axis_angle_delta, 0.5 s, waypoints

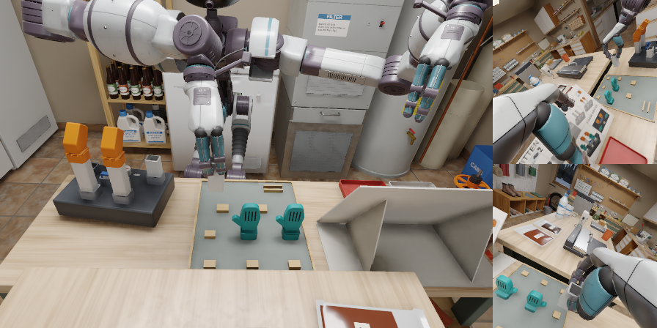R 785 140 236, 1 11 -99, 99 12 3, 22, tips 21 37 152, 33 79 154, 9 79 154. L 621 574 354, 1 0 -100, -91 42 -1, 119, tips 22 14 152, 30 -130 154, 6 -130 154. Base. Camera 1287 248 608, -80 -7 -59, -12 99 5

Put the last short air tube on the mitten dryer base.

right position: -7.0 -10.5 4.8; rotation: -0.16 0.38 -0.91 2.1; gripper: 0.7; thumb: 0.2 2.9 -1.0; index: -0.2 -1.6 -0.5; middle: -0.1 -1.4 -0.6
left position: 0.0 0.0 0.0; rotation: 0.83 0.56 -0.03 0.2
base: 0.0 0.0 0.0
